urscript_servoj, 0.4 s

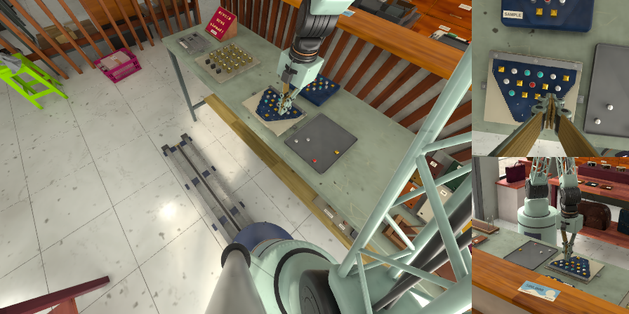R joints -31 29 118 0 33 51, 590 333 912, 0 0 -100, -34 -94 0, 0. Torso joints 47. Camera 34 243 1456, 38 24 -89, 52 -85 0
servoj([-0.5365, 0.5115, 2.0525, -0.0013, 0.5810, 0.8850])
rq_move(255)
set_torso([0.047])

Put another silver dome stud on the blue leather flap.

servoj([-0.5034, 0.4257, 2.1535, -0.0013, 0.5650, 0.8519])
rq_move(223)
set_torso([0.048])
